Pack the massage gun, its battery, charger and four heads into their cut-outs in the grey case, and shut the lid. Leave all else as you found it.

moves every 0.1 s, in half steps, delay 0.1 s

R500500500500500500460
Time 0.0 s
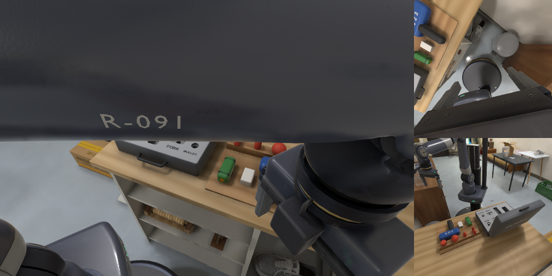C542 R526568272501600500545500411110e443491265

R500506516500506500460
R498518538500516500460
R498530562500524500500
R498536581500530500500
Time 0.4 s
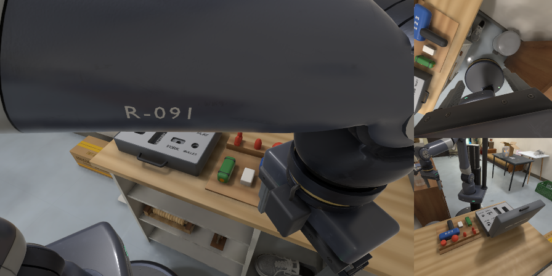C542 R526570278501600500538500407086e444492266

R497540591500534500500
R499540592500536500500
R499540589502536501500
R499542589503534500500
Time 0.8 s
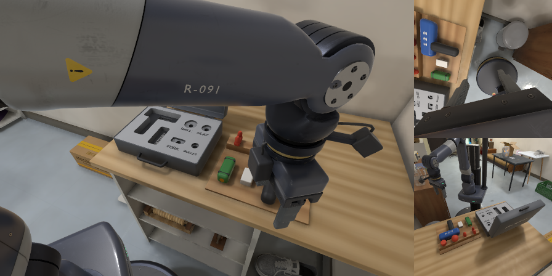C542 R526579298500600499513499401069e450493270

R497542591501534498500
R499540592500536500500
R499540592500536500500
R499540589501536498500
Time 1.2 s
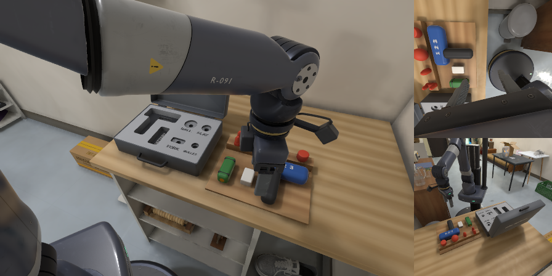C542 R526588318500600499486499401069e458496278

R499540589503534500500
R500540588503534500500
R499532574500526500500
R498524554500512500500
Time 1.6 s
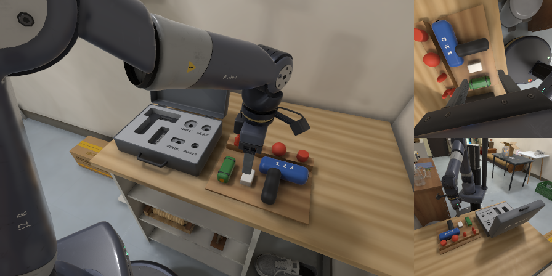C542 R526597337500600500462500408069e465501289

R498514530501504498500
R499504510
hold
hold
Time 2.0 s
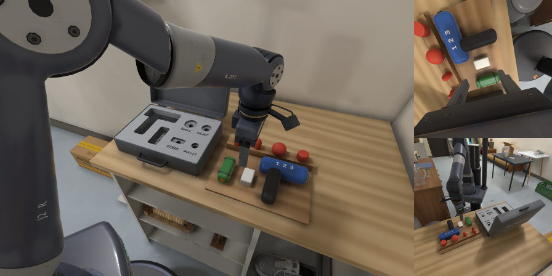C542 R526600343500600500458500409069e468504295

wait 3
R498498496
hold
R500498497
hold
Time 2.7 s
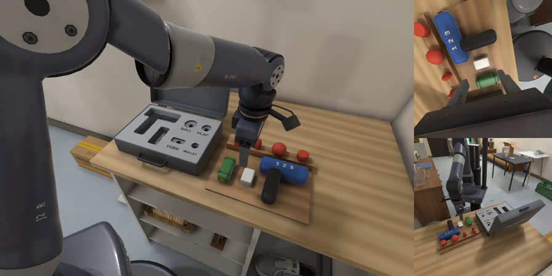C542 R526600343500600500458500409069e468504294

hold
R500502497
R511522494
R519548490502498501500
R514572493
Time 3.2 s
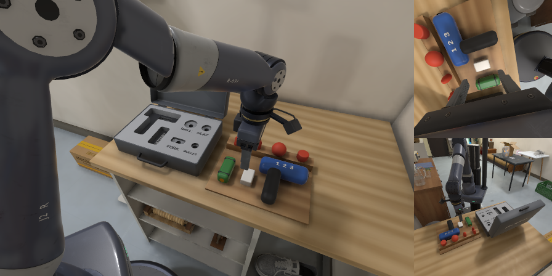C542 R528603342500600500459500409069e469504295

R503580497500498500500
R500568497
R500546497
R498522499
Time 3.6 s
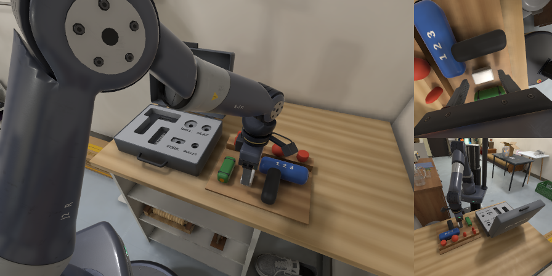C542 R529619342500600500460500408069e475510299

hold
hold
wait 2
R500498497500500500460
R500498497500500500460
